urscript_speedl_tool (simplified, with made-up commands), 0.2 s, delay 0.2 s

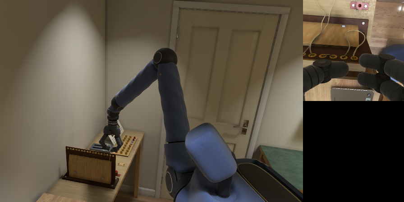R -212 814 1276, -4 99 -15, 98 1 -18, 13, tips 0 -19 159, 15 17 160, -15 17 160. Base. Camera 1073, 2 33 94, 100 -7 0

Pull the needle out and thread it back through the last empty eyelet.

speedl(in_tool([-0.034, -0.004, 0.005, -0.02, 0.73, 0.01]), a=5)
rq_move(234)
set_thumb([0.000, 0.000, 0.000])
set_index([0.000, 0.000, 0.000])
set_middle([0.000, 0.000, 0.000])
set_base([0.000, 0.000, 0.00])
